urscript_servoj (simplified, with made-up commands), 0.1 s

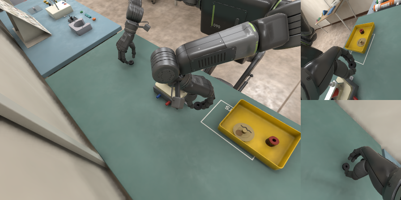R joints 122 77 -113 126 -117 63 -124, 472 -316 39, 0 0 -100, 100 0 0, 37, tips 15 21 125, 24 73 125, 7 72 125, -10 40 66, -22 39 59. L joints 129 9 -128 63 -49 115 -1, 522 157 125, 0 1 -100, 76 -65 -1, 22, tips 15 -28 124, 24 -65 125, 6 -66 125, -10 -42 56, -22 -41 51. Torso joints 177. Base. Camera 795 287 606, -31 -47 -83, -71 69 -13
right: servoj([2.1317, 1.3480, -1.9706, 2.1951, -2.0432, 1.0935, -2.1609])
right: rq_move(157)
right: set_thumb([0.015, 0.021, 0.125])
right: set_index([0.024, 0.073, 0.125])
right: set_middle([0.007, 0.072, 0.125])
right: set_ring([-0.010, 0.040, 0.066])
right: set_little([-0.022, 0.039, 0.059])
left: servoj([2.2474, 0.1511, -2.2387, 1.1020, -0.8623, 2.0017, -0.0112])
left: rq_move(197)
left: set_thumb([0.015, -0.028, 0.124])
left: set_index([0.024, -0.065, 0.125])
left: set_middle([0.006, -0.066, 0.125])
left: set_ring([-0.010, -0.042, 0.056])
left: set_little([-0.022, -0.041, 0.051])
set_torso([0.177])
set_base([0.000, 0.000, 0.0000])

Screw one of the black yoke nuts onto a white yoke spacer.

right: servoj([2.1331, 1.3477, -1.9698, 2.1950, -2.0412, 1.0951, -2.1617])
right: rq_move(156)
right: set_thumb([0.015, 0.020, 0.125])
right: set_little([-0.021, 0.040, 0.059])
left: servoj([2.2516, 0.1457, -2.2817, 0.9929, -0.5502, 1.9993, 0.4140])
left: rq_move(236)
left: set_thumb([0.017, -0.048, 0.117])
left: set_index([0.023, -0.055, 0.122])
left: set_middle([0.006, -0.057, 0.121])
left: set_ring([-0.011, -0.042, 0.056])
left: set_little([-0.022, -0.042, 0.051])
